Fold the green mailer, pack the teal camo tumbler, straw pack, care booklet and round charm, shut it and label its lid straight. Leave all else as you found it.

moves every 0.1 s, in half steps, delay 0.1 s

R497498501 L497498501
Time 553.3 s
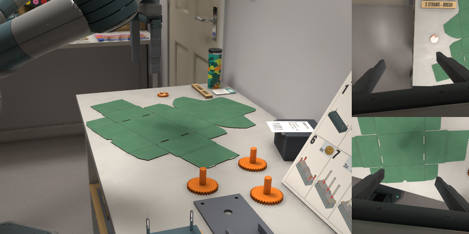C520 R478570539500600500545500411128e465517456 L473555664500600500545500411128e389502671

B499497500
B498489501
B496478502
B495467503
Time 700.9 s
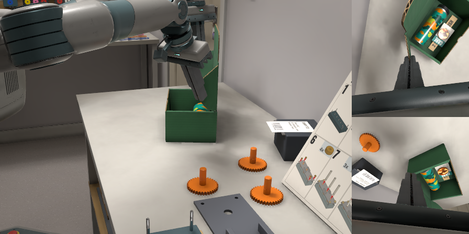C520 R516585516533588534428501569002e440528428 L520578588512598487426500433002e456525660

R479498525500548500500 L481498480499452502500
R481500526500548500500 L481498477500452500500
R481502526500548496500 L481500477500452496500
R481504526500546491500 L479502476498454492500
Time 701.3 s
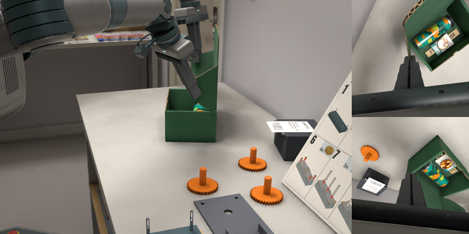C520 R513585520541588524450500587002e439521432 L518578585516598491447500415002e456523659

R482506527501546487500 L476506477498456487500
R482510527502546485500 L476508477496456484500
R484512528501544482500 L476510477495458481500e497488498
R484514528503542479500 L478512478493458480500
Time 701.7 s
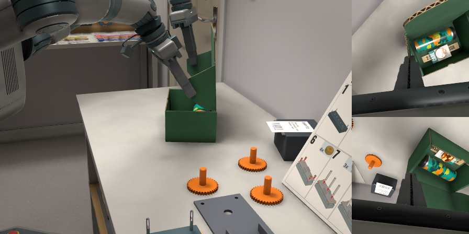C520 R510586525552585512475502597002e440515440 L515579582524597495471502404002e456521658

R485516526504540477500 L478514478492460477500
R486520524506538473500 L477516480492462474500
R486524520506532469500e519506568 L476520482492468470500
R488528516505524464500 L476524486493476464500
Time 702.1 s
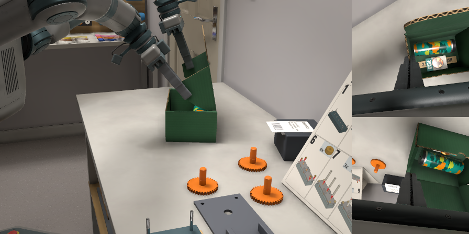C520 R508589529564577500499501600002e443513451 L511581578538593498494501400002e455519658

R487530506501510462500 L475528495497492461500
R488530498496496463500 L477528501500506463500
R491522495494492474500 L482520504503510474500
R494512494496494486500
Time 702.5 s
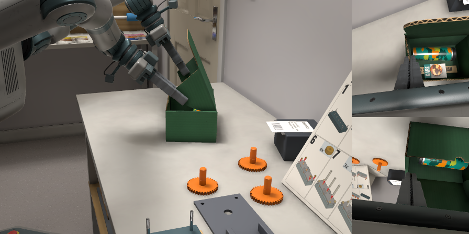C520 R506594531581559496506499600002e446516458 L508586577559581499501498400002e454523662

R497504498
hold
hold
L497498498501500503516
hold
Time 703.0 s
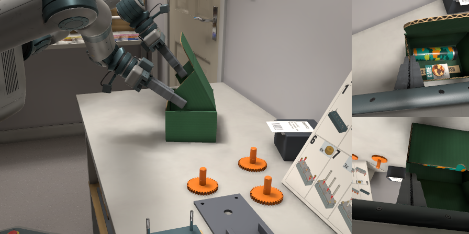C520 R506595530583556497505499600002e446517458 L507587578562578498499499400002e454524662

hold
hold
L494492499
L472464500500502500500e485482505
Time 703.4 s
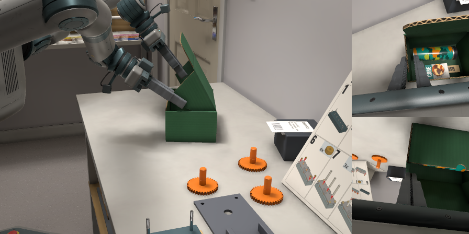C520 R506595530583556497505499600002e446517458 L507587578561579499499499400018e454524662

L451436505502504501500e472468512
L447424516507516504500e455474530
L458432529512526507500e450494543
L473446540516536509500e446514554
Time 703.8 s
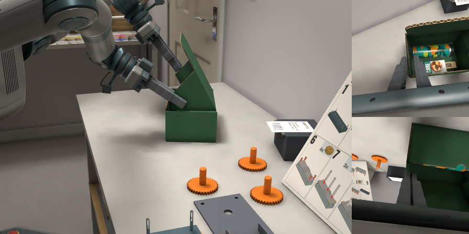C520 R506595530583556497505499600002e446517458 L501580578561579498497500400018e450520664

L480454546517540510500e446522554
L484458548518542513500
L485458547519544511500
L490458542519544511500
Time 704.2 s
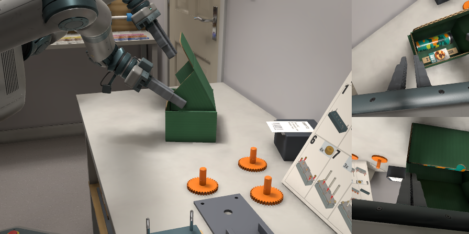C520 R506595530583556496505499600002e446517458 L498572586555583493475508403018e441523672

L494458535519544511540
L504458525519544511540
L514460515519544511540
L527460501519544511519
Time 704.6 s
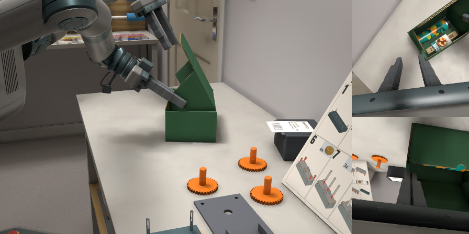C520 R506595530583556496505499600002e446517458 L497565592547587489452515414056e436525677

L534462492519542511500
L541462484519542511500e533458459
L545462482519542511500e537454452
L546462480519544511500
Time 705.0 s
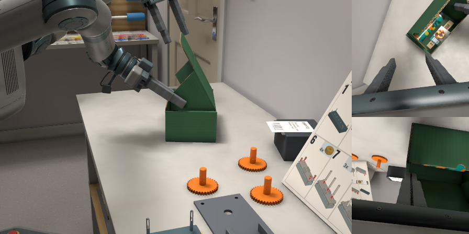C520 R506595530583556496505499600002e446517458 L502559592538592488431519430075e440521673

L545464482519544511500
L545464482519544511500
L546464480518542508500
L543468465518542508500
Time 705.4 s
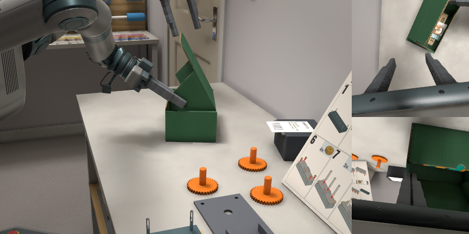C520 R506595530583556496505499600002e446517458 L511553589528596490413520454075e448513662

L540476447518542508500
L532488419519544511500e557458399
L527498396519544511500
L524504378519544511500
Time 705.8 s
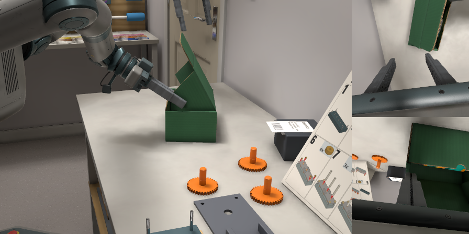C520 R506595530583556496505499600002e446517458 L517550582521598493405519475075e454508652

L520508376518540508500
L513506408513528505500
hold
L500500484500506500500
